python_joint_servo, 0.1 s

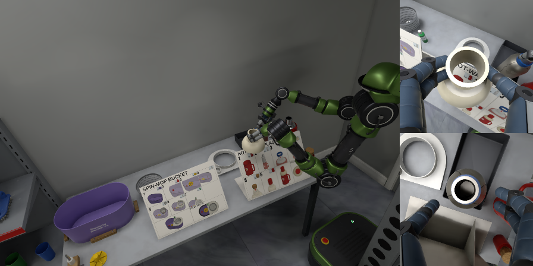R joints -37 48 58 30 -73 105, 652 259 277, 34 8 -94, 25 -97 0, 83, tips 0 -51 146, 12 50 147, -12 50 147. L joints 51 10 135 65 -109 81, 475 463 404, 73 23 -65, 30 -95 -1, 49, tips 0 35 145, 12 -32 146, -12 -32 146. Torso joints 633. Base. Camera -336 1094 1205, 74 -31 -60, -47 -87 -14
right.servo_j([-0.653, 0.837, 1.007, 0.529, -1.282, 1.838])
right.gripper.move(0.083)
right.move_thumb(0.000, -0.051, 0.146)
right.move_index(0.012, 0.050, 0.147)
right.move_middle(-0.012, 0.050, 0.147)
left.servo_j([0.886, 0.174, 2.356, 1.135, -1.906, 1.416])
left.gripper.move(0.049)
left.move_thumb(0.000, 0.035, 0.145)
left.move_index(0.012, -0.032, 0.146)
left.move_middle(-0.012, -0.032, 0.146)
torso.move(0.633)
base.move(0.000, 0.000, 0.000)

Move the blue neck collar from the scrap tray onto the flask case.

right.servo_j([-0.649, 0.864, 0.883, 0.549, -1.200, 1.781])
right.gripper.move(0.084)
right.move_thumb(0.000, -0.050, 0.146)
left.gripper.move(0.035)
left.move_thumb(0.000, -0.001, 0.132)
left.move_index(0.012, -0.005, 0.138)
left.move_middle(-0.012, -0.006, 0.138)
